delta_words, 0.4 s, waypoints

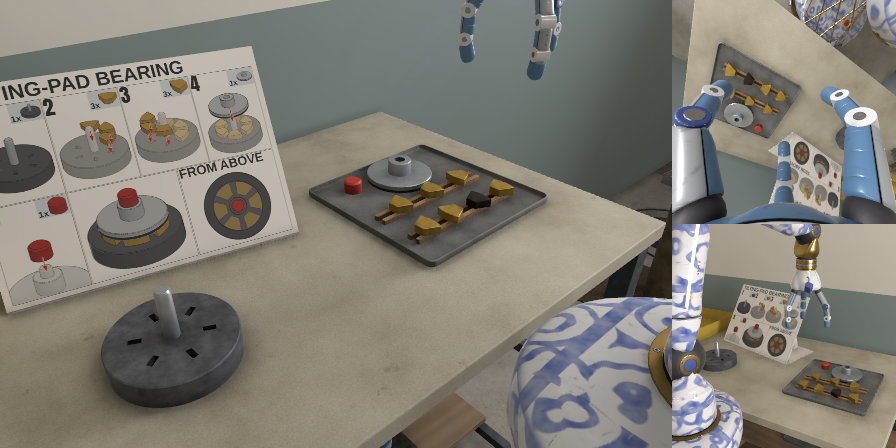R 213 179 679, 0 100 0, -78 0 -62, 105, tips 0 -70 149, 48 28 152, -48 28 152. Base. Camera 479, -1 53 85, 100 3 0

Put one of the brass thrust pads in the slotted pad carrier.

R right 0 close 57t500516500i468481496m532481496 B500500500
